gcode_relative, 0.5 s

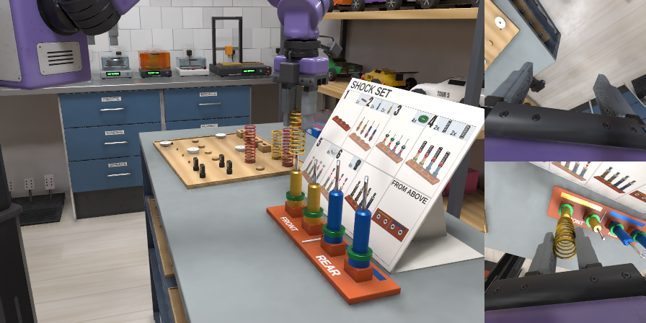R 185 -652 1032, 0 1 -100, -24 -97 -1, 31. L 490 166 1153, 0 0 -100, 0 100 0, 94. Base. Camera -593 -950 1220, 83 45 -31, 48 -88 0

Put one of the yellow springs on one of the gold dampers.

T1 G91 G1 X-0.3 Y0.5 Z-62.5 A0.0 B0.0 C0.0 S0.0
